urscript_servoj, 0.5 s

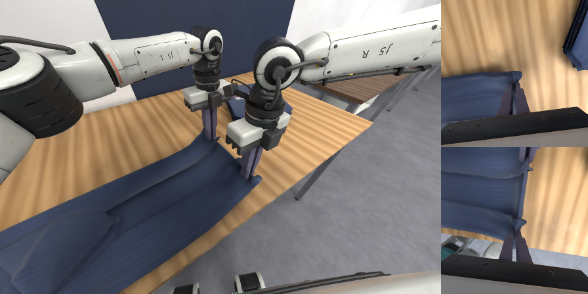R joints 122 35 -111 117 -65 76 48, 370 -115 83, -2 3 -100, 44 -90 -4, 8. L joints 103 -4 -98 51 -74 92 80, 541 -32 82, 0 1 -100, 43 -90 -1, 8. Torso joints 238. Base. Head -8 45. Camera 151 -11 409, 70 -10 -71, -14 -99 0
servoj([2.1345, 0.6072, -1.9375, 2.0341, -1.1358, 1.3310, 0.8398]) # right
rq_move(239) # right
servoj([1.7965, -0.0741, -1.7117, 0.8851, -1.2975, 1.6000, 1.3946]) # left
rq_move(240) # left
set_torso([0.238])
set_base([0.000, 0.000, 0.0000])
set_head([-0.1407, 0.7870])

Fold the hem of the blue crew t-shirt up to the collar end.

servoj([2.2123, 0.5744, -1.8403, 1.9667, -0.9675, 1.3961, 0.8298]) # right
rq_move(244) # right
servoj([1.8992, 0.0322, -1.6623, 1.0035, -1.2493, 1.6884, 1.4218]) # left
rq_move(244) # left
